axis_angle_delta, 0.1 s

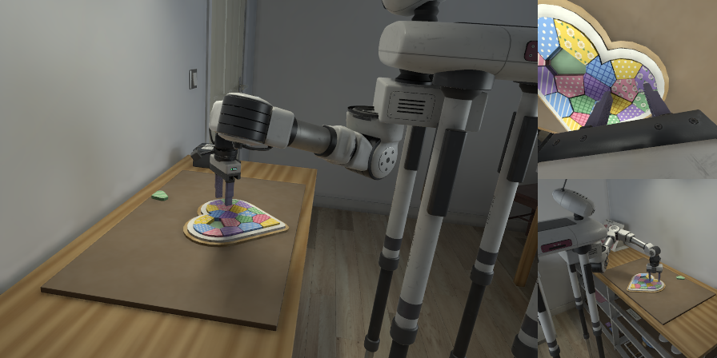R 625 -102 883, 1 0 -100, 66 -75 0, 55. Base. Camera 344 952 1332, 13 -93 -33, -98 -16 7

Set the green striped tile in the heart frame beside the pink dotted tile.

position: 3.2 -0.7 0.9; rotation: 0.02 0.03 -1.00 13.5; gripper: 6.0
base: 0.0 0.0 0.0
